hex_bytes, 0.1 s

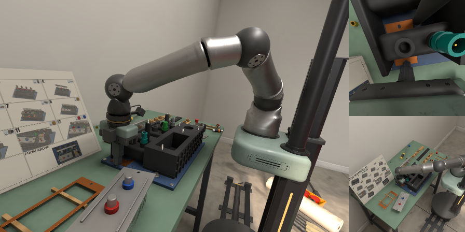R -143 288 477, 0 100 0, 88 0 -48, 0. Base. Camera 311, 3 26 97, 99 -12 0

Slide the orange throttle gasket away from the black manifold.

7FD8007E6800800800FFF800800800
